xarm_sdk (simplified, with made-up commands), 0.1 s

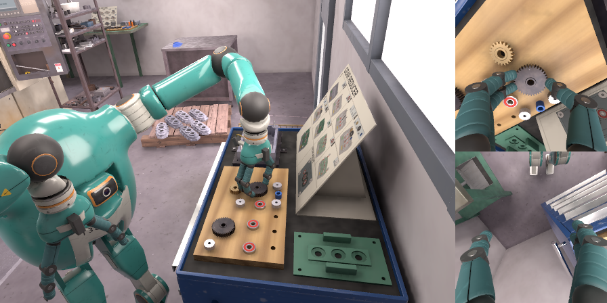R 367 -149 1073, 0 0 -100, 0 100 0, 126, tips 0 -75 146, 12 74 147, -12 74 147. L 469 286 1000, 0 0 -100, 25 97 0, 44, tips 0 31 145, 12 -30 146, -12 -30 146. Base. Camera 842 -281 1534, -54 66 -52, 80 59 -8
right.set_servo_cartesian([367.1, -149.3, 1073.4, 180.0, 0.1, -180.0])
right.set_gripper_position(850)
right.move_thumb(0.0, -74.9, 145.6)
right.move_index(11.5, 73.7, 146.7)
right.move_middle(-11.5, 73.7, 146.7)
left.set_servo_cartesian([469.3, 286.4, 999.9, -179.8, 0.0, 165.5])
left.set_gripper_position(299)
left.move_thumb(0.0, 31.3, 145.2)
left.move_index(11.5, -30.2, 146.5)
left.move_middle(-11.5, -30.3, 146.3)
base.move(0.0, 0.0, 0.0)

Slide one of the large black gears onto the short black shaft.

right.set_servo_cartesian([367.1, -149.4, 1073.3, 180.0, 0.1, -180.0])
right.move_index(11.5, 73.6, 146.8)
right.move_middle(-11.5, 73.6, 146.8)
left.set_servo_cartesian([465.7, 294.1, 1019.9, -179.8, 0.0, 165.5])
left.set_gripper_position(201)
left.move_thumb(0.0, 21.1, 142.8)
left.move_index(11.5, -21.6, 144.8)
left.move_middle(-11.5, -21.5, 144.4)
